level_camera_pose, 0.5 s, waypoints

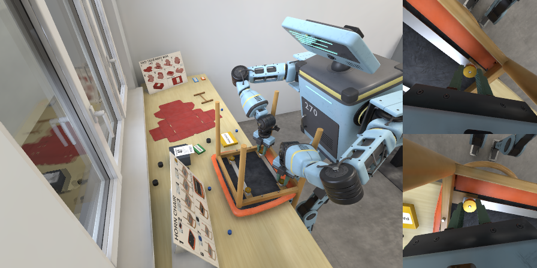R 293 872 911, 0 100 0, 63 0 -77, 27. L 346 870 693, 0 100 -1, 67 -1 -74, 29. Base. Camera 945, -4 62 78, 100 6 0
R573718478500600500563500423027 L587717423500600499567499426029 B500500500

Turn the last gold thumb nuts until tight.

R574718478500600501460501408021 L587717424500600499464499407019
